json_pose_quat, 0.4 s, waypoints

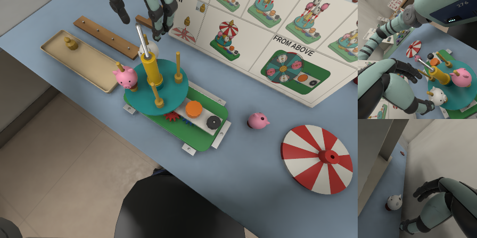R 675 -369 81, 30 16 -94, 72 61 33, 50, tips 13 8 105, 20 70 106, 6 71 106. L 485 58 155, 0 0 -100, 45 89 0, 47, tips 13 -9 104, 21 -68 106, 6 -69 105. Base. Head 1 46. Camera 296 0 290, 29 1 -96, 1 -100 -1
{"right": {"position": [0.675, -0.369, 0.081], "rotation": [0.102, 0.421, 0.891, 0.138], "gripper": 0.050, "thumb": [0.013, 0.008, 0.105], "index": [0.020, 0.070, 0.106], "middle": [0.006, 0.071, 0.106]}, "left": {"position": [0.485, 0.058, 0.155], "rotation": [0.000, -0.232, -0.973, 0.002], "gripper": 0.047, "thumb": [0.013, -0.009, 0.104], "index": [0.021, -0.068, 0.106], "middle": [0.006, -0.069, 0.105]}, "base": [0.000, 0.000, 0.000], "head": [0.017, 0.803]}

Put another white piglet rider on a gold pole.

{"right": {"position": [0.684, -0.343, 0.069], "rotation": [0.076, 0.433, 0.885, 0.155], "index": [0.020, 0.071, 0.106]}, "left": {"position": [0.485, 0.059, 0.155], "rotation": [0.000, -0.232, -0.973, 0.003], "thumb": [0.013, -0.010, 0.105], "index": [0.020, -0.069, 0.106]}}
